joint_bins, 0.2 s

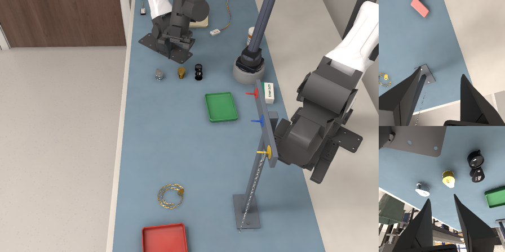R joints 69 -42 143 63 110 42, 136 -189 869, 41 11 -91, -40 92 -6, 44. L joints 0 7 87 88 88 3, 308 291 966, -5 -4 -100, -7 100 -4, 75. Camera 837 363 1624, -51 -36 -78, -59 80 2

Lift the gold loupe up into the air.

134 129 131 126 130 135 150 128 128 128 128 128 128 255
